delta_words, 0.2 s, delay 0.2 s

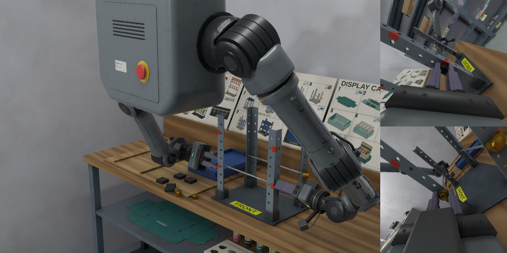R 277 628 1443, -66 1 75, 59 63 51, 26. L 91 627 1658, 65 0 -76, -26 94 -22, 18. Base. Camera 754, 0 28 96, 100 1 0

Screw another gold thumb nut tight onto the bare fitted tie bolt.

R right 0 tipaway 7 tipright 9 open 13 L right 1 near 1 tipnear 7 tipleft 7 close 18
